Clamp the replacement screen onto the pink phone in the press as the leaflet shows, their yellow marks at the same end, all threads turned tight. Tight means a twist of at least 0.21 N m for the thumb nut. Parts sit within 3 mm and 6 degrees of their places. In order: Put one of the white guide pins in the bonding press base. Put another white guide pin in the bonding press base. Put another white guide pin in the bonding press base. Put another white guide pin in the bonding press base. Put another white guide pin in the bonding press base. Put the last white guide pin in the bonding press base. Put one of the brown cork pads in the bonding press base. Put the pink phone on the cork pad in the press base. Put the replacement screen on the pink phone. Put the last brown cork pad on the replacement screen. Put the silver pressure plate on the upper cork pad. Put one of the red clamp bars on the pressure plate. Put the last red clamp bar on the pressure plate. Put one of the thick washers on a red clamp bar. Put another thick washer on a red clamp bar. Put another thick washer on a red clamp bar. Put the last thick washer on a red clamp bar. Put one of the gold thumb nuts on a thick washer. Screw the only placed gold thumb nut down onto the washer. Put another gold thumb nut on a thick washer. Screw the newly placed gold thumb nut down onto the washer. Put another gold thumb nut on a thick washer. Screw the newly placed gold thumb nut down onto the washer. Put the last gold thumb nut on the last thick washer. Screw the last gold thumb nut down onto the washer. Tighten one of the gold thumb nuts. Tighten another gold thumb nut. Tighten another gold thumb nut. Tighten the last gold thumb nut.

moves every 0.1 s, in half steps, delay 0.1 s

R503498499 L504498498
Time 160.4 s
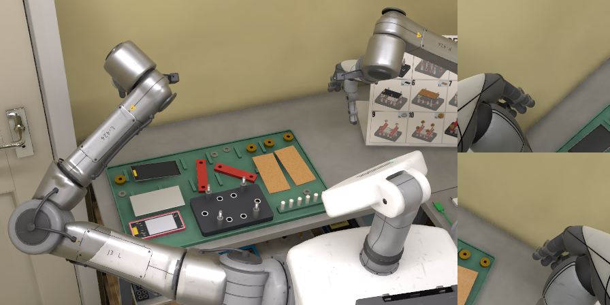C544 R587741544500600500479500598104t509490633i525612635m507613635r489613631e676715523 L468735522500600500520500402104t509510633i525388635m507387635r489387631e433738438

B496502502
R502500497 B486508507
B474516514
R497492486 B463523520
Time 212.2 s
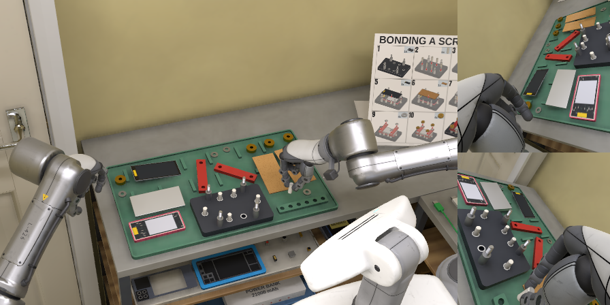C544 R555770506495600503421495562000t517539634i518559636m507547573r489544564e667719489 L446761476500600500458500409035t514485626i516414627m507453580r489456571e421750378

R405486464501564498500t501515495m500500497r500501497e348502559
R401508460503568500500t501515495m500500497r500501497e326510551
R410524462503564500500t501515495m500501497
R440548472502542501500t501515495r500501499
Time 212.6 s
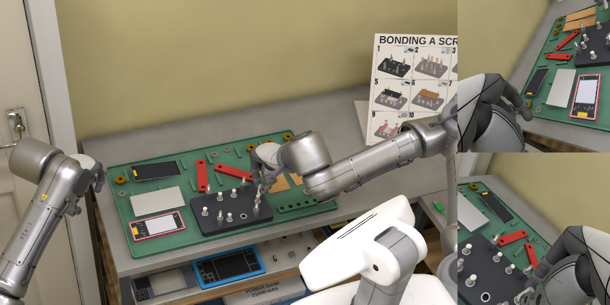C544 R535771499498600504459495591000t517539635i518559636m507548569r489546561e633720499 L446761476500600500457500409035t514485626i516414627m507453580r489456571e421750378

R473566486500516500500t501515495
R497562495t501515495
R501542498t501515495
R501522498t501515495
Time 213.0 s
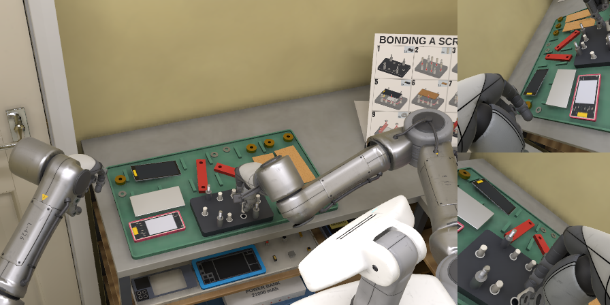C544 R531783497499600504466496594000t517539634i518559636m507548568r489546560e626729499 L446761476500600500457500410035t514485626i516414627m507453580r489456571e421750378

Rt501515495
R503500497
hold
hold
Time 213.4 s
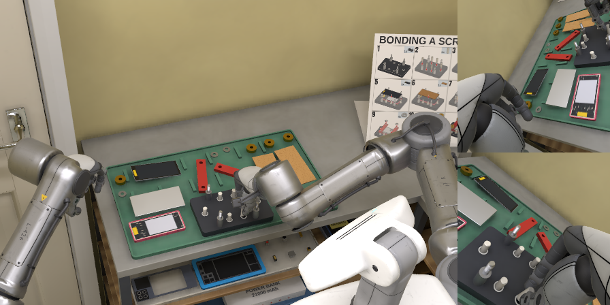C544 R531784497498600505465495594000t517539634i518559636m507548568r489546560e626730499 L446761476500600500458500409035t514485626i516414627m507453580r489456571e421750378

hold
R503500500502500501500
R504502501
R506504499
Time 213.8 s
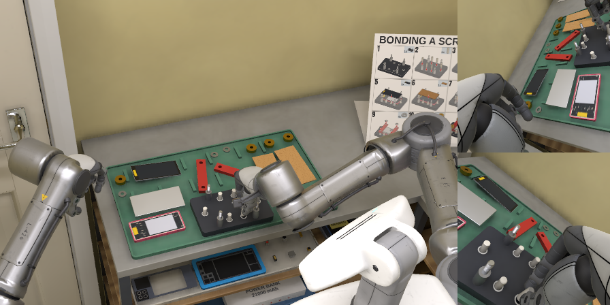C544 R531785497498600505465495594000t517539634i518559636m507548568r489546560e626730499 L446761476500600500457500409035t514485626i516414627m507453580r489456571e421750378

R504504498
R503506500
R503506500e500500500
R501506498
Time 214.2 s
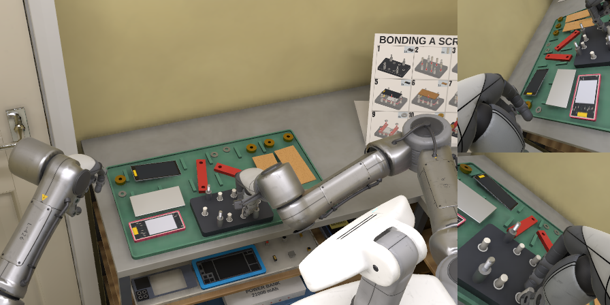C544 R531786497498600505465495594000t517539634i518559636m507548568r489546560e626731499 L446761476500600500457500409035t514485626i516414627m507453580r489456571e421750378

R501506498
R503508500
R503506500
hold
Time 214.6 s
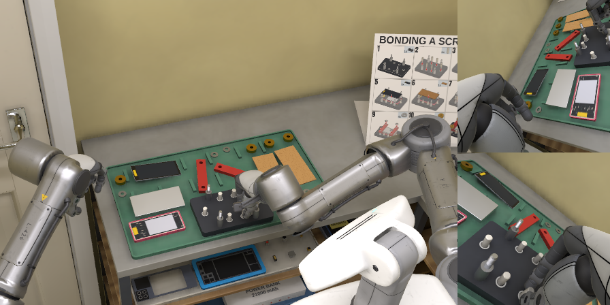C544 R531788497498600505465495594000t517539634i518559636m507548568r489546560e626732499 L446761476500600500457500409035t514485626i516414627m507453580r489456571e421750378

hold
R501498498500502500500t501511496i501487495
R503498500500504500500t500504499i500496499
Rt500499500i501500500
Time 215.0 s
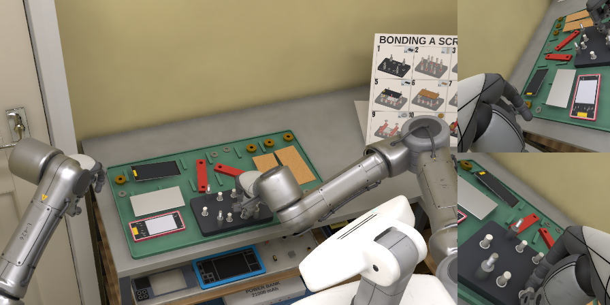C544 R531788497498600505467495594000t517539634i517560636m507548568r489546560e626732499 L446761476500600500457500409035t514485626i516414627m507453580r489456571e421750378

Ri501501500
R503498497
R503494497t500499500i500501500
R501482498t500497500i500503500
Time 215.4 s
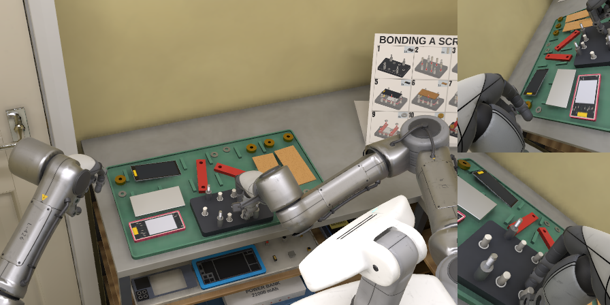C544 R531788497498600505467495594002t516537635i518561636m507548568r489546560e626732499 L446761476500600500457500409035t514485626i516414627m507453580r489456571e421750378

R503470500t499494500i499508499m500499503r500499503
R503456500m500498505r500498506
R503444497t500498500i499505500m500499508r500497507e502460501
R503444497i499501500m500500505r500499506
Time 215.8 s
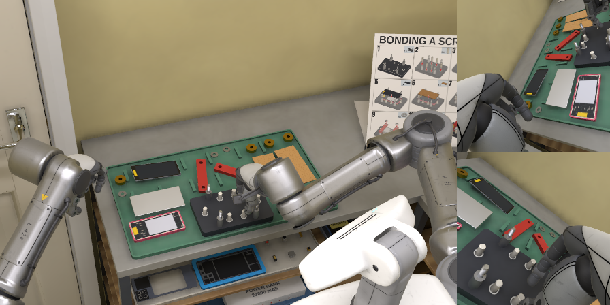C544 R531779497498600505467495594010t515532635i517569636m507547574r489544566e626726499 L446761476500600500457500409035t514485626i516414627m507453580r489456571e421750378

R501450498m500501504r500500505
R503470500r500500503
Rm500500502
Rm500500502
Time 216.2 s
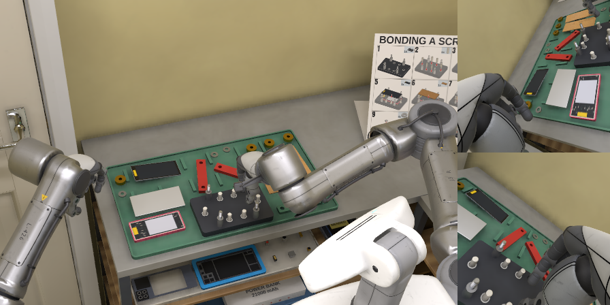C544 R532772497498600505467495594010t515532635i517569636m507547578r489543571e626722499 L446761476500600500457500409035t514485626i516414627m507453580r489456571e421751378

R501498498m500500502
Rm500500502
Rt499496500i499506501
Rt497483502i498520502
Rt495469501i499534501
Rt494465498i500534497
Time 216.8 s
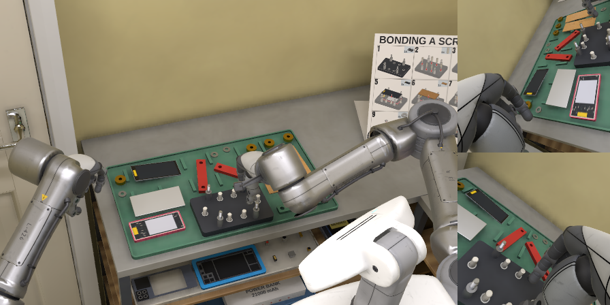C544 R531772497498600505467495594028t514521636i515584638m507547580r489543571e626722499 L446761476500600500457500409035t514485626i516414627m507453580r489456571e421751378

Rt496475496i501521496
hold
hold
hold
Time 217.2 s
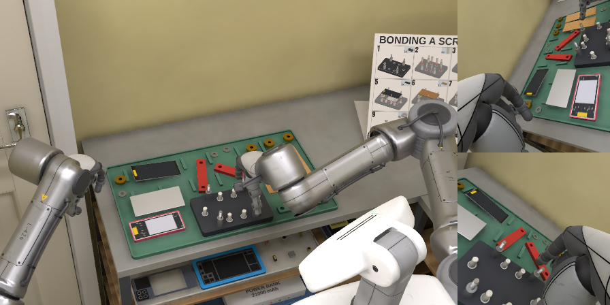C544 R531772497498600505467495594071t509490633i516609635m507547580r489543571e626722499 L446761476500600500457500409035t514485626i516414627m507453580r489456571e421751378

R510502513501482498500t501504501i501500500
R517504530501464498500t501508501i500497500
R525508542501450498500t502511501i500494500
R528510548503440497500t502511500i500493499e585498487
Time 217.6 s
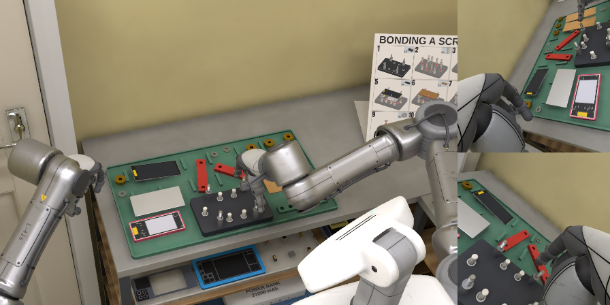C544 R533773500499600505455495589066t509494634i517605636m507547580r489543571e632722499 L446761476500600500457500409035t514485626i516414627m507453580r489456571e421751378

R529510553503436497500t502510499i500497498
R529510553503436497500t502510496i500498498
R529510553503434497500t502509493i500497498
R529510553503434497500t501505495i500493496
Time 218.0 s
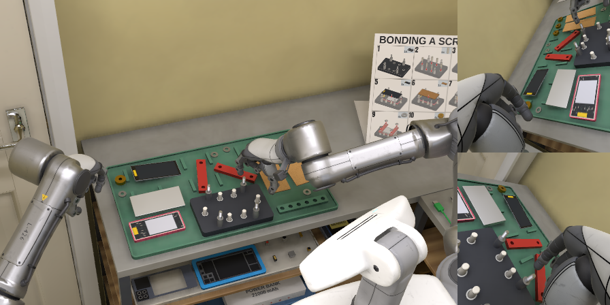C544 R538776511500600506420496559048t512509633i516598636m507547580r489543571e648721496 L446761476500600500457500409035t514485626i516414627m507453580r489456571e421750378

R528508554501436498500t501503496i500494496
R528508554503436497500i500495495
R528508554504436498500t500501500i500497498
R527510553503436497500t500503500i500496500m500500499
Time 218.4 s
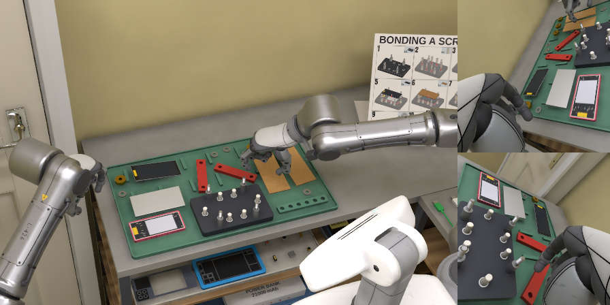C544 R544779525499600508400499508037t514515626i517589630m507547580r489543571e653715494 L446761476500600500457500409035t514485626i516414627m507453580r489456571e421750378

R524520546503440497500t500499500i500499499m499500500
R521528538503446497500t500500501i500499500
R517532524501468498500t500504501i500495499m500500498r500500498
R510530510501488498500t501510499i501490498m501500496r500500497
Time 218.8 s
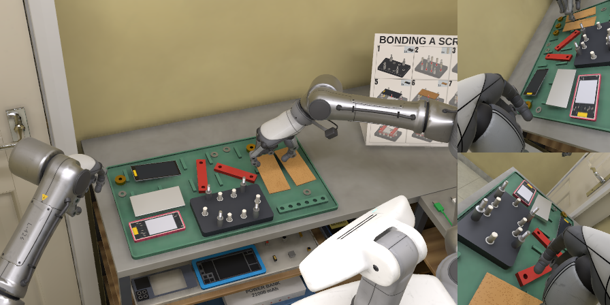C544 R548783534497600509404500470036t513515627i517587629m506547580r489543571e648721496 L446761476500600500457500409035t514485626i516414627m507453580r489456571e421750378

R506518502501498498500t500510498i501490498r500500497
R503506500t499495499i499506499m500500503r500500502
R501500498t499494500i499507500m500500503
Rt499492500i499508499m500500503
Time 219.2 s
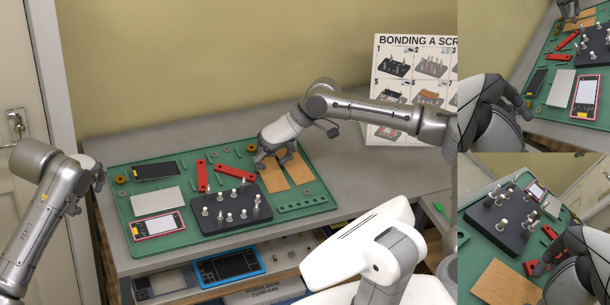C544 R549787535497600509406500466024t515523626i517579628m507547577r489543569e647724497 L446761476500600500457500409035t514485626i516414627m507453580r489456571e420750378

R503498500
R504498511500506497500
R505498522498512493500e478492505
R506498536496518489500e465486508
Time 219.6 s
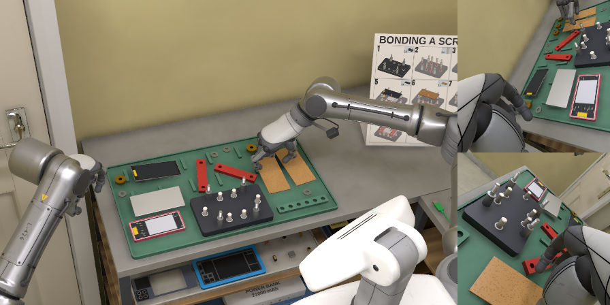C544 R550787537498600509405501467036t514515626i516587627m507547580r489543571e646724497 L446761476500600500457500409035t514485626i516414627m507453580r489456571e420750378

R506498549495522488500
R508500553495526488500
R508502550496524486500
R510506539498518490500
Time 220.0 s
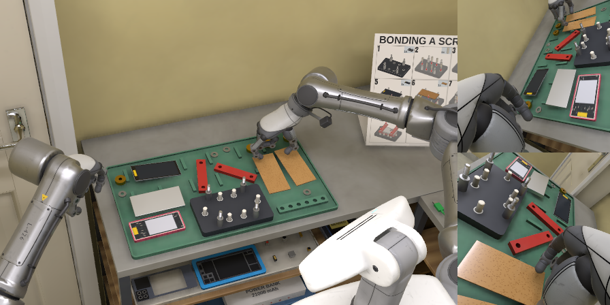C544 R551788548509599503402510485036t513515626i516587627m507547580r489543571e637722498 L446761476500600500457500409035t514485626i516414627m507453580r489456571e420751378

R507512524499510494500
R504514511
R503514503
R503512500
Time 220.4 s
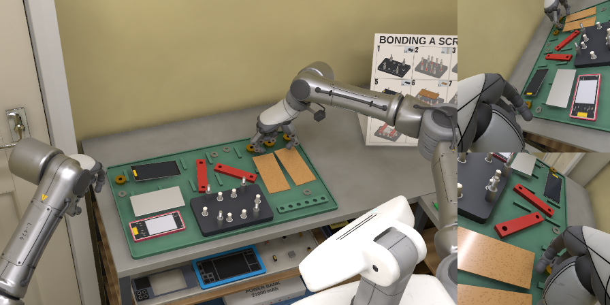C544 R552791553514599501401514491036t513515626i516587627m507547580r489543571e634724499 L446761476500600500457500409035t514485626i516414627m507453580r489456571e420751378

R503510497
R505504491
R506500484
R507498482
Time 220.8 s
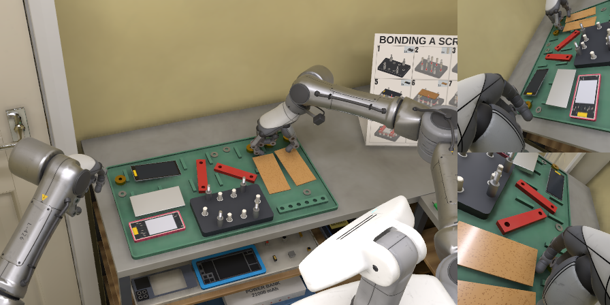C544 R552793552514599501401514491036t513515626i516587627m507547580r489543571e635724499 L446761476500600500457500409035t514485626i516414627m507453580r489456571e420751378

R507496485
R505490491
R502484494e493490502
R500480482500494503500
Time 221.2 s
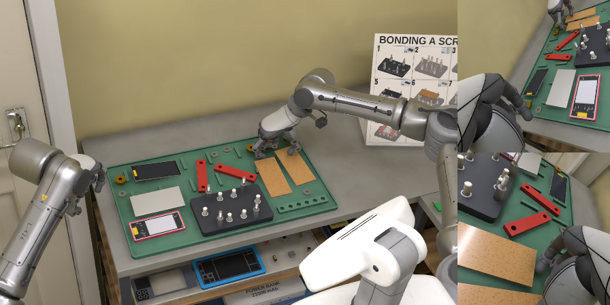C544 R553792550514599502401514491036t513515626i516587627m507547580r489543571e637722498 L446761476500600500457500409035t514485626i516414627m507453580r489456571e420750378

R496480463502486507500
R496484442504476514500
R495490431506470518500
R495494437504472517500
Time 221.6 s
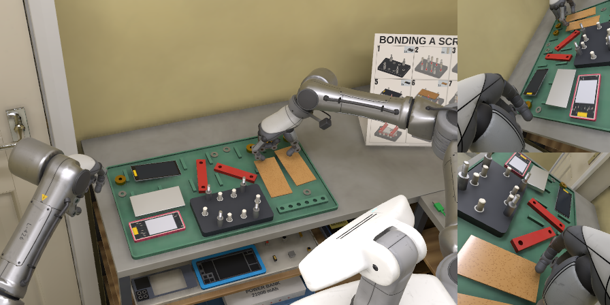C544 R552788541506600506403507478036t513515626i516587627m507547580r489543571e645722497 L446761476500600500457500410035t514485626i516414627m507453580r489456571e420750377

R496496455503478513500e515508497
R499498476
R499498492
R501498496499498502500
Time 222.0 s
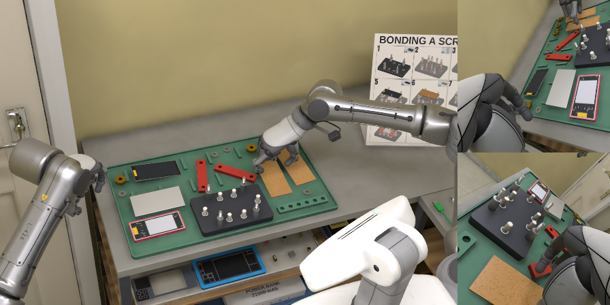C544 R550788533498600508406501466036t513515626i516587627m507547580r489543571e648723496 L446761476500600500457500409035t514485626i516414627m507453580r489456571e421750378

hold
R501498498500500500500
hold
R501502498
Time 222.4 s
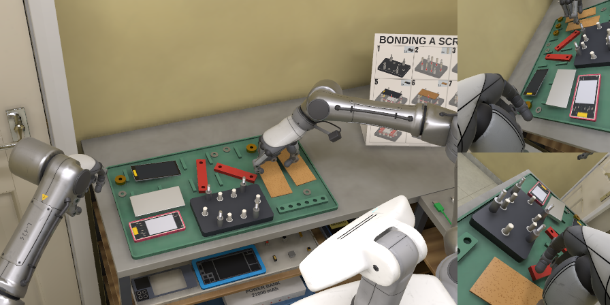C544 R550788533498600508406501465036t513515626i516587627m507547580r489543571e648723496 L446761476500600500457500409035t514485626i516414627m507453580r489456571e421750378

R503514497
R504526495
R503530497
R501528498t501502497i500498498
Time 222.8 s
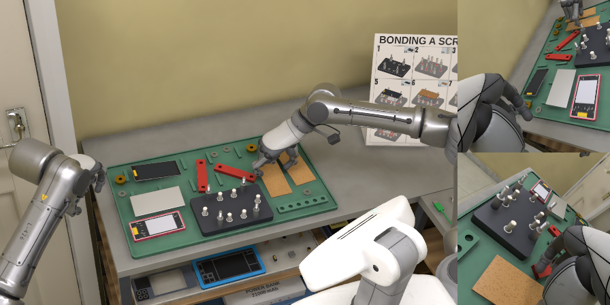C544 R550792532498600508406501465036t513515626i516587627m507547580r489543571e648726496 L446761476500600500457500409035t514485626i516414627m507453580r489456571e421750378

R501516498500502500500t501506496i500494496
R501508498t501505497
R503504500500500500500t499500502i500499501
Rt500503502i501496501m500500498r500500499
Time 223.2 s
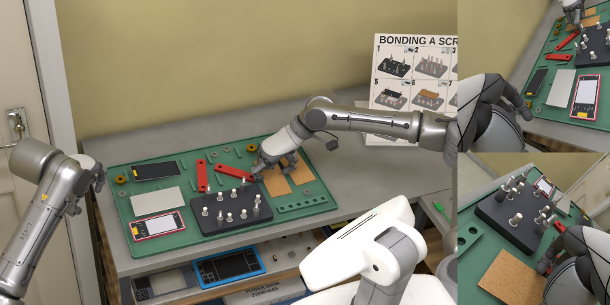C544 R550795532498600508406501466031t514518623i516583623m507547580r489543571e648727496 L446761476500600500457500409035t514485626i516414627m507453580r489456571e421750378

Rt500504502m500500497r500500497
Rt500505499i501495499m500500496
Rt500505499m500500497r500500497
R504504498t500505499m500500497r500501497
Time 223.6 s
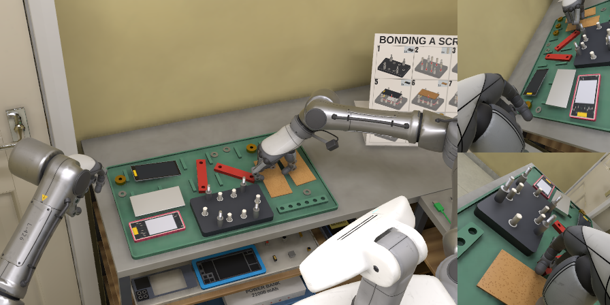C544 R550795532498600508406501466031t514518624i517582624m507547576r489544568e648727496 L446761476500600500457500409035t514485626i516414627m507453580r489456571e421750378

R504502498t500504500m500500497
R504500498
hold
R501498498t500505499r500500499
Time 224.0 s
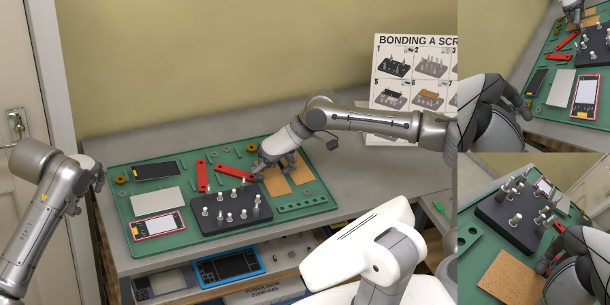C544 R550794532498600508406501466031t514518624i517582624m507547573r489545566e648727496 L446761476500600500457500409035t514485626i516414627m507453580r489456571e421750378

R501496498t500506499i500494498m500500499
R503492497t500507499i500493498m500501498r500501498
R504480498
R503464500t500509499i501491498m500501498r500501498
R501442498t500509499m500500497r500501498e498472499
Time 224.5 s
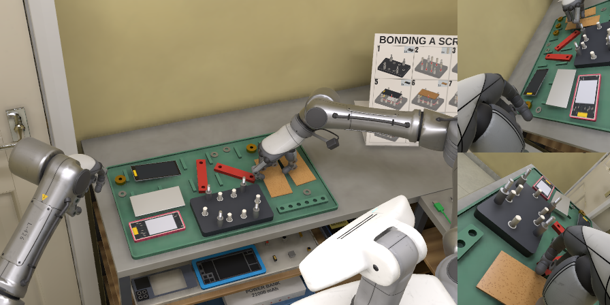C544 R550793532498600507406501466031t514518624i516582624m507548571r489545564e648726496 L446761476500600500457500409035t514485626i516414627m507453580r489456571e421750378

R499426494500504500500t500509498r500501498e498460499
R490426487499520502500t500509498m500500498r500501498e508454494
R482434480499538502500t500509498
R474456468497554500500t500509498
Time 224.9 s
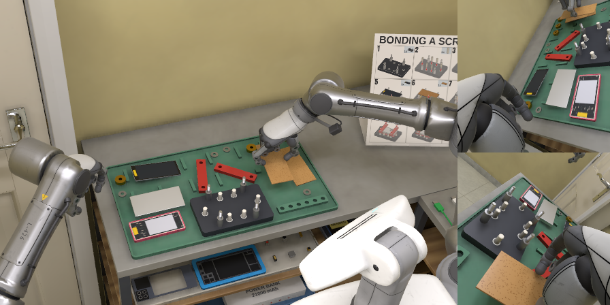C544 R549779531498600508404500472031t514518624i516582624m507548568r489547561e650717495 L446761476500600500457500409035t514485626i516414627m507453580r489456571e420750378

R466478462496564502500t500509498
R462492455496568502500t500509499
R461498453497568503500t500509499
R460500451497568503500t500509499
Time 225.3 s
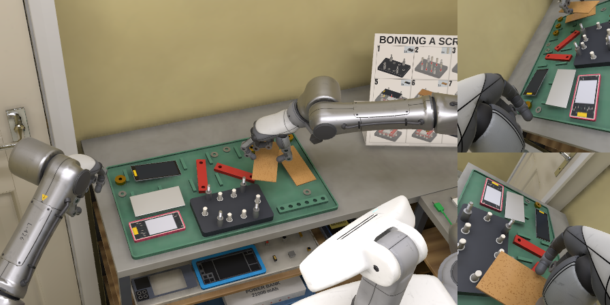C544 R542773524501600505401501517031t514518624i516582624m507548568r489547560e650708494 L446761476500600500457500409035t514485626i516414627m507453580r489456571e421750378

R460500454497568503500t500509498
R460498457497568503500t500510498
R459500456497568503500t500509498
R460504457497568503500t500509498e413506514
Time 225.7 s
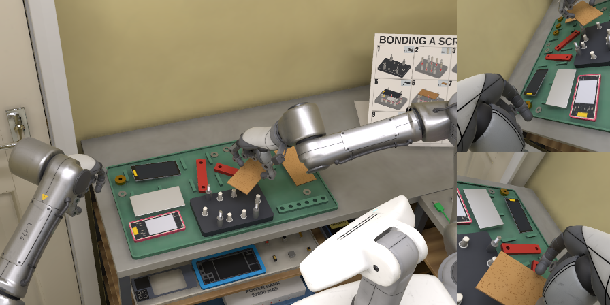C544 R534773514502600502422500563031t514518624i516582624m507548568r489547560e642710496 L446761476500600500457500409035t514485626i516414627m507453580r489456571e421750378

R462510458497566503500t500509498e404502509
R470526465499552502500t500509498e414518507
R479544472498534499500t500509499e434530505
R490546484498518499500t500509499
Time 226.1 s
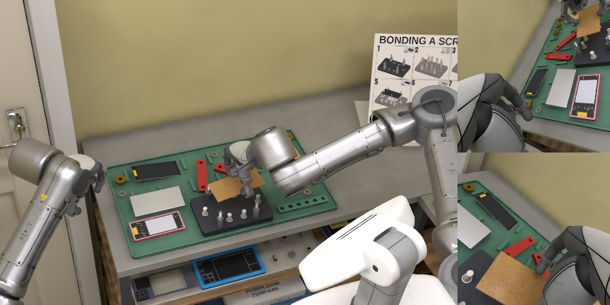C544 R525776505500600500459500591031t514518624i516582624m507548568r489547560e624712498 L446761476500600500457500409035t514485626i516414627m507453580r489456571e421750378

R499538494t500509499
R503522497t500510498
Rt500510498
Rt500509498
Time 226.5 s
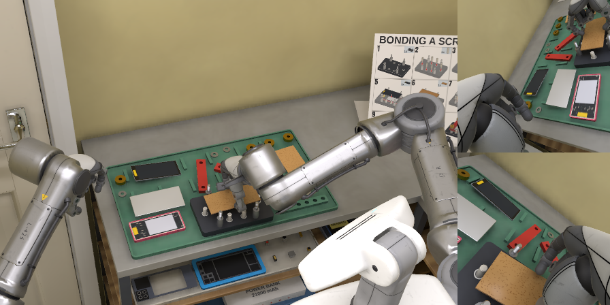C544 R524784503501600499466501594031t514518624i516582624m507548568r489547560e619717499 L446761476500600500457500410035t514485626i516414627m507453580r489456571e421750378

Rt500509498
R503498500499500502500t500509498
R504498501495500509500t500509498
R507500501493500512500t500509498
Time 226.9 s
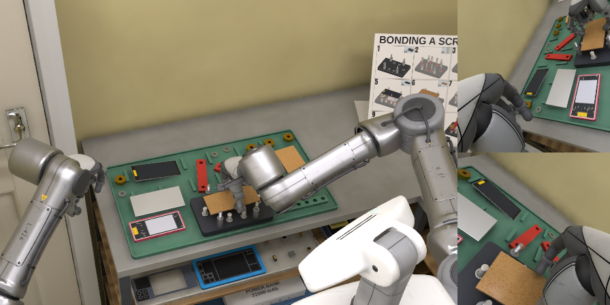C544 R523784503500600499466501594031t514518624i516582624m507548568r489547560e620718499 L446761476500600500457500409035t514485626i516414627m507453580r489456571e421750378

R507504501495500509500t500509499
R503508500t500509499
R501508498t500509499
R501506498t500510498
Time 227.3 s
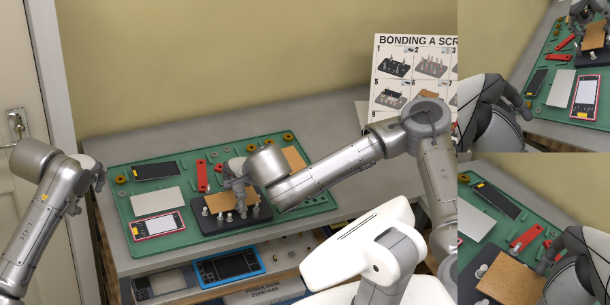C544 R524785504494600495466502594031t514518624i516582624m507548568r489547560e623720499 L446761476500600500457500410035t514485626i516414627m507453580r489456571e421750378

R503504500t500510498
R503504500t500509498
R504508498t500509498
R503510497t500509498
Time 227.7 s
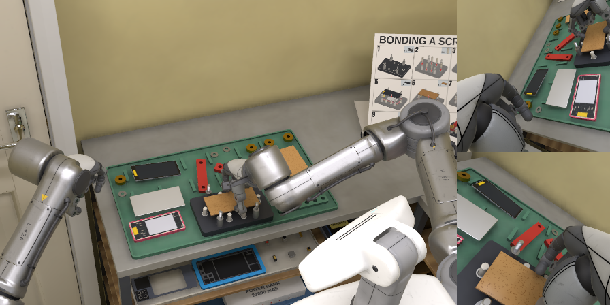C544 R524787504494600496466502594031t514518624i516582624m507548568r489547560e623722499 L446761476500600500457500409035t514485626i516414627m507453580r489456571e421750378

R501512498t500509498
R501512498t500509499
R501510498t500509499
R503508500t499510498
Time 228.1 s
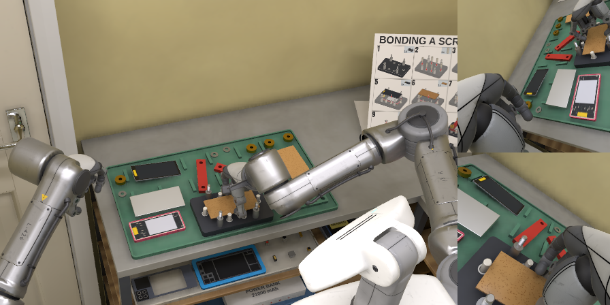C544 R524790504494600496466502594031t514518624i516582624m507548568r489547560e623724499 L446761476500600500457500409035t514485626i516414627m507453580r489456571e421750378

R504506498t499510498
R504504498t499510498
Rt499509498
Rt499509498
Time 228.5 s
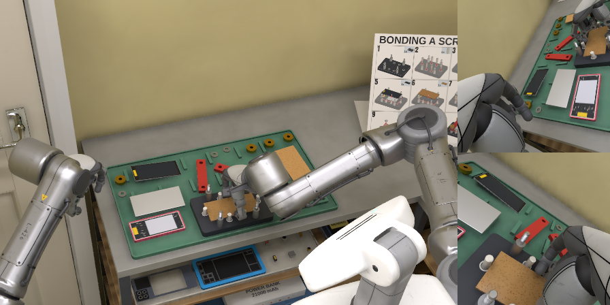C544 R524791504494600496466502594031t514518624i516582624m507548568r489547560e623725499 L446761476500600500457500409035t514485626i516414627m507453580r489456571e421750378

R501498498t499509498
Rt499509498
Rt499507499i501493499 Lt500501501i500499501
Rt500502500i501498500
R503496500500500497500t500500501i500501500
Rt500499501i500501501
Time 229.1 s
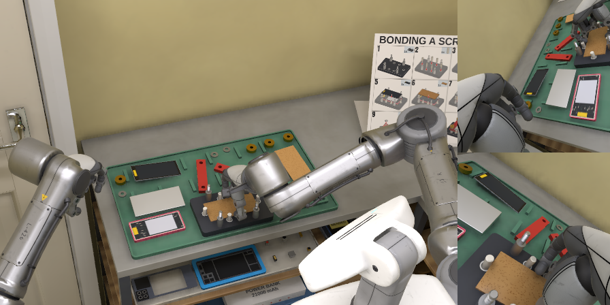C544 R524791504494600496466502594031t514518624i517582624m507548568r489547560e623725499 L446761476500600500457500409037t513486626i516413628m507453580r489456571e421750378

Rt500498501i500502501
Ri500503503m500499504r500498504
Ri500502502m500498507r500499505 L506498499500498500500
R501496498m500498508r500499506 L514506501501492498500
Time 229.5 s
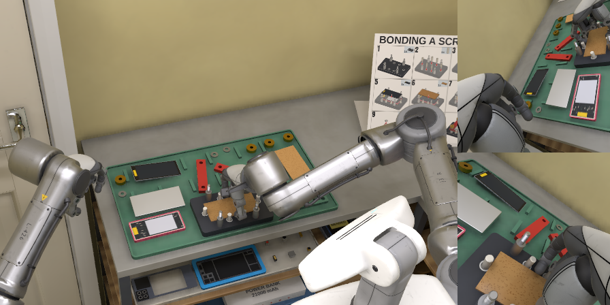C544 R524791504496600495466503594034t514516625i517584626m507547570r489546563e622724499 L446761476500600500458500409037t513486627i516413628m507453580r489456571e421750378

R501492498i500502500m500500506r500499505 L525514507500484497500
R501480498i499502500r500498503e500482500 L541524513500474497500
R506464499i500501500m500501502r500499503e506470499 L557532519500466497500
R514444501500498500500m500500502 L570544521499456494500
